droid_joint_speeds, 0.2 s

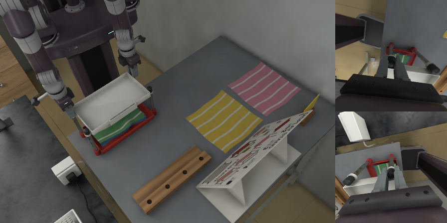R joints 13 14 54 110 3 2 -112, 299 -243 180, 1 0 -100, -99 -12 -1, 21. L joints -29 29 32 128 -2 -9 -52, 257 79 180, 0 0 -100, 99 13 0, 20. Torso joints 848. Base. Camera 1164 -240 1122, -54 28 -80, 54 84 -8

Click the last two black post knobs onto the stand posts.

[0.00, -0.01, -0.05, 0.03, -0.03, 0.02, 0.03, 1.00, 0.00, -0.06, -0.02, 0.04, 0.00, 0.03, 0.00, 1.00, 0.001, 0.000, 0.000, 0.00]
